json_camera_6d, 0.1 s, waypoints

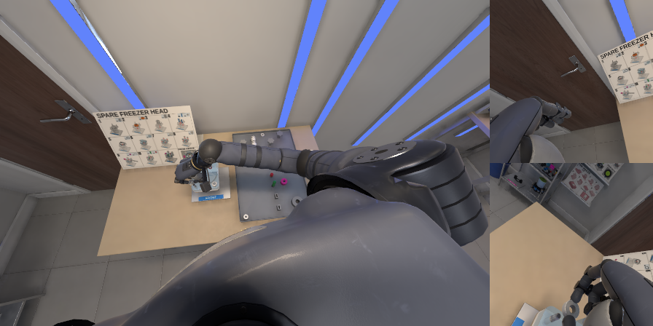R -207 76 641, -2 46 89, -100 7 -6, 7, tips 18 31 106, 19 63 107, 6 44 66, -10 42 59, -22 41 54. L -569 84 245, 0 46 89, 48 78 -41, 96, tips 15 12 123, 21 -106 124, 4 -106 125, -13 -107 122, -28 -104 102. Base. Head -29 62. Camera 792, 0 -46 -89
{"right": {"position": [-0.207, 0.076, 0.641], "rotation": [0.094, 0.884, -0.457, -0.995, 0.073, -0.065], "gripper": 0.007, "thumb": [0.018, 0.031, 0.106], "index": [0.019, 0.063, 0.107], "middle": [0.006, 0.044, 0.066], "ring": [-0.010, 0.042, 0.059], "little": [-0.022, 0.041, 0.054]}, "left": {"position": [-0.569, 0.084, 0.245], "rotation": [0.876, -0.427, 0.224, 0.482, 0.776, -0.406], "gripper": 0.096, "thumb": [0.015, 0.012, 0.123], "index": [0.021, -0.106, 0.124], "middle": [0.004, -0.106, 0.125], "ring": [-0.013, -0.107, 0.122], "little": [-0.028, -0.104, 0.102]}, "base": [0.000, 0.000, 0.000], "head": [-0.503, 1.089]}

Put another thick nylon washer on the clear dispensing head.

{"right": {"position": [-0.208, 0.086, 0.656], "rotation": [0.097, 0.884, -0.458, -0.995, 0.072, -0.071], "gripper": 0.003, "thumb": [0.018, 0.033, 0.105], "index": [0.018, 0.061, 0.106], "middle": [0.006, 0.044, 0.066], "ring": [-0.011, 0.042, 0.059], "little": [-0.021, 0.041, 0.054]}, "left": {"position": [-0.567, 0.083, 0.245], "rotation": [0.876, -0.427, 0.224, 0.482, 0.776, -0.406], "gripper": 0.096, "thumb": [0.015, 0.012, 0.123], "index": [0.021, -0.106, 0.124], "middle": [0.004, -0.106, 0.125], "ring": [-0.013, -0.107, 0.122], "little": [-0.028, -0.104, 0.102]}, "base": [0.000, 0.000, 0.001], "head": [-0.490, 1.084]}
